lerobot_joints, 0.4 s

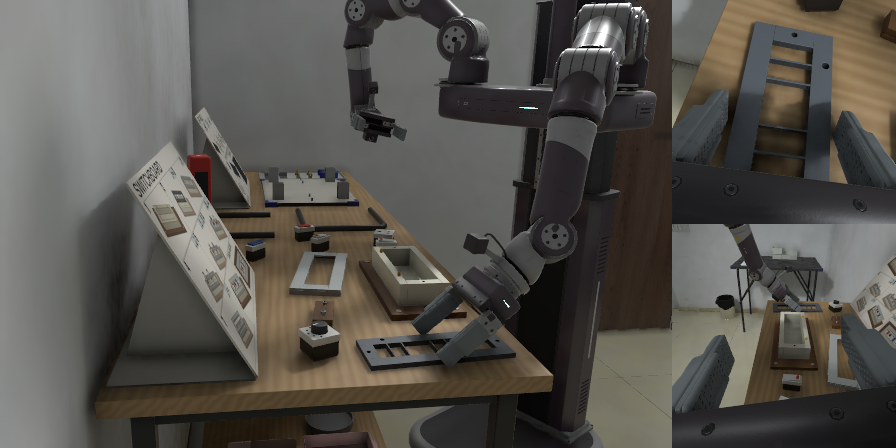R joints 73 49 38 101 -132 -80 162, 255 -259 262, 50 87 -7, 86 -47 21, 94. L joints 20 91 15 49 109 36 32, 633 268 19, 68 -34 -65, -44 -90 1, 92. Torso joints 832. Base. Camera 1261 798 398, -61 -75 -25, -78 63 2
{"right_j1.pos": 72.6, "right_j2.pos": 49.4, "right_j3.pos": 38.0, "right_j4.pos": 101.1, "right_j5.pos": -131.9, "right_j6.pos": -80.3, "right_j7.pos": 161.5, "right_grip.pos": 100, "left_j1.pos": 20.3, "left_j2.pos": 91.0, "left_j3.pos": 15.2, "left_j4.pos": 48.5, "left_j5.pos": 109.1, "left_j6.pos": 36.1, "left_j7.pos": 32.4, "left_grip.pos": 98, "t1.pos": 832.0, "forward.pos": 0.0, "left.pos": 0.0, "turn_left.pos": 0.0}

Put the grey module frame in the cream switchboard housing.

{"right_j1.pos": 72.6, "right_j2.pos": 49.5, "right_j3.pos": 37.9, "right_j4.pos": 101.0, "right_j5.pos": -131.9, "right_j6.pos": -80.3, "right_j7.pos": 161.5, "right_grip.pos": 100, "left_j1.pos": 20.1, "left_j2.pos": 88.8, "left_j3.pos": 16.5, "left_j4.pos": 50.0, "left_j5.pos": 110.4, "left_j6.pos": 36.0, "left_j7.pos": 31.3, "left_grip.pos": 77, "t1.pos": 832.2, "forward.pos": -0.1, "left.pos": -0.2, "turn_left.pos": 0.0}
